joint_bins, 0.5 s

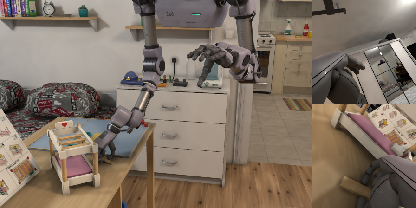R joints -13 -4 62 -51 -21 62, 346 -252 -2, 1 -1 -100, 93 -36 1, 15, tips 16 26 108, 23 67 110, 5 43 74, -11 40 66, -27 38 60. L joints -17 7 137 22 -26 -4, 476 232 478, 80 -27 -54, -56 -1 -83, 96, tips 15 12 123, 26 -105 124, 5 -106 125, -16 -106 122, -40 -102 103. Torso joints 659. Base. Camera 1448 641 679, -83 -47 -28, -49 87 0

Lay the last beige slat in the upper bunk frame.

129 128 127 127 128 129 19 128 132 128 128 124 127 128 128 128 128 128 128 128 128 128 128 128 128 128 128 128 255 128 128 128 128 128 128 128 128 128 128 128 128 128 128 128 128 128 128 128
